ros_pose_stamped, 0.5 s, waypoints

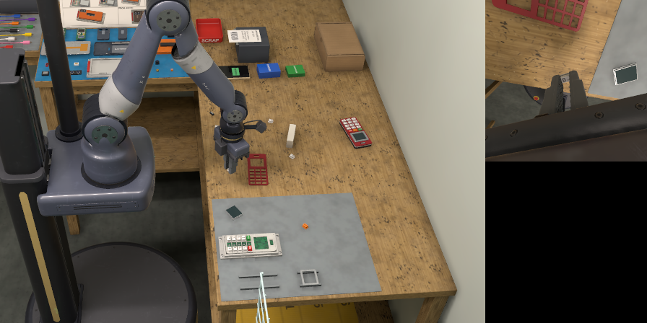R 391 8 70, -1 1 -100, 47 -88 -1, 12. Base. Camera 223 -1339 1410, 11 71 -70, 99 -11 4
pose: {position: {x: 0.3906, y: 0.0079, z: 0.0699}, orientation: {x: -0.970, y: -0.243, z: 0.003, w: 0.006}}
gripper: {position: 0.0123}
base: {forward: 0.0000, left: 0.0000, turn_left: 0.000}

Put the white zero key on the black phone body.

pose: {position: {x: 0.3718, y: -0.1834, z: 0.0614}, orientation: {x: -0.999, y: -0.047, z: 0.001, w: 0.002}}
gripper: {position: 0.0095}
